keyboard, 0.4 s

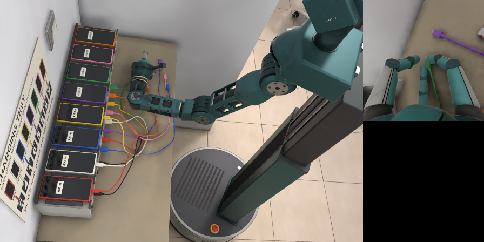R 42 1208 935, 8 53 85, -6 85 -52, 19, tips 0 -18 153, 15 9 152, -15 9 152. Base. Camera 1228, 15 87 47, 99 -17 0

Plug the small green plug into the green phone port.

> f2 x11 thumb 0 4 -3 index -5 -3 -4 middle 5 -3 -3
